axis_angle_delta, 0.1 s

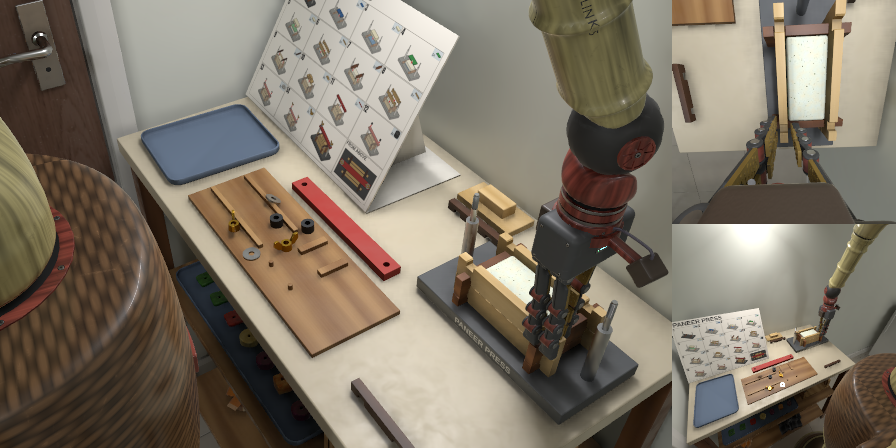R 598 -115 93, 0 0 -100, 99 15 0, 21. Camera 140 -510 732, 32 69 -66, 91 -42 0

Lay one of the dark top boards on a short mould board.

position: 0.0 0.0 0.5; rotation: 0.61 -0.63 -0.47 0.1
